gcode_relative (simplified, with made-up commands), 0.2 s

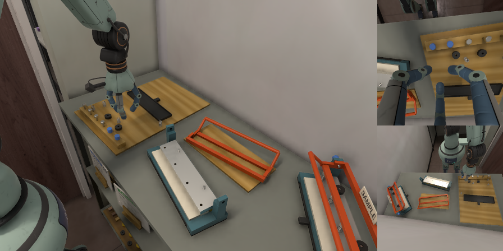R 376 154 119, 0 -1 -100, 56 83 -1, 38, tips 0 -27 147, 23 13 147, -23 14 147. Base. Camera 97 -504 614, 50 59 -63, 77 -63 3

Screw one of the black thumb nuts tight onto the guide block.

G91 G1 X-2.9 Y41.3 Z-14.9 A0.0 B0.1 C1.3 S37.8
